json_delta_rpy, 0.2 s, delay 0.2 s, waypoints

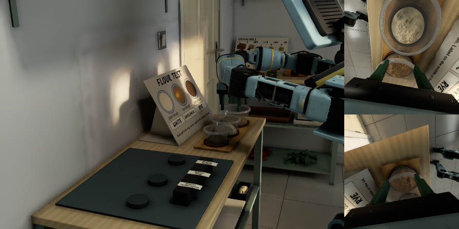R 641 -139 905, -5 13 -99, -97 -25 1, 66. L 613 -22 903, 4 -14 -99, 97 24 0, 66. Base. Camera -220 1422 1370, 60 -74 -28, -78 -62 -3

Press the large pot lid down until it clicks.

{"right": {"position": {"x": 0.1, "y": 0.1, "z": -10.3}, "rotation": {"roll": 0.1, "pitch": 0.0, "yaw": -0.4}}, "left": {"position": {"x": -0.2, "y": -0.2, "z": -9.9}, "rotation": {"roll": 0.1, "pitch": 0.2, "yaw": 0.0}}, "base": {"forward": -0.1, "left": -0.1, "turn_left": 0.0}}
